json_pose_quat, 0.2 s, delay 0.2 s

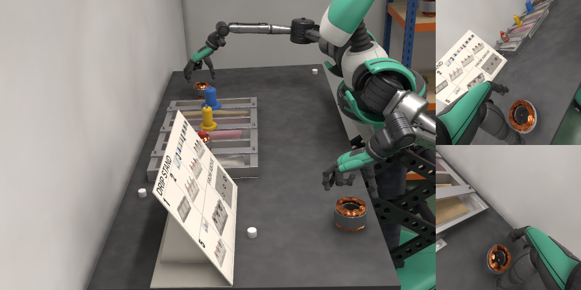R 637 -451 82, 1 -1 -100, 99 13 1, 91, tips 15 -6 124, 23 100 126, 6 100 125, -10 40 66, -21 39 60. L 238 515 107, 1 0 -100, -87 49 -1, 96, tips 15 12 123, 24 -104 125, 6 -106 125, -10 -41 66, -22 -39 60. Base. Camera 539 1632 845, 2 -89 -46, -100 1 -7
{"right": {"position": [0.637, -0.451, 0.082], "rotation": [0.007, 0.660, 0.752, 0.003], "gripper": 0.091, "thumb": [0.015, -0.006, 0.124], "index": [0.023, 0.100, 0.126], "middle": [0.006, 0.100, 0.125], "ring": [-0.010, 0.040, 0.066], "little": [-0.021, 0.039, 0.060]}, "left": {"position": [0.238, 0.515, 0.107], "rotation": [0.004, -0.506, 0.862, -0.004], "gripper": 0.096, "thumb": [0.015, 0.012, 0.123], "index": [0.024, -0.104, 0.125], "middle": [0.006, -0.106, 0.125], "ring": [-0.010, -0.041, 0.066], "little": [-0.022, -0.039, 0.060]}, "base": [0.000, 0.000, 0.000]}

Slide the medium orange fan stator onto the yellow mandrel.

{"right": {"position": [0.638, -0.450, 0.059], "gripper": 0.087, "thumb": [0.015, -0.002, 0.125], "index": [0.023, 0.098, 0.126], "middle": [0.006, 0.098, 0.125], "little": [-0.021, 0.039, 0.059]}, "left": {"position": [0.238, 0.515, 0.108], "index": [0.024, -0.105, 0.124], "middle": [0.006, -0.105, 0.125], "little": [-0.021, -0.039, 0.060]}}
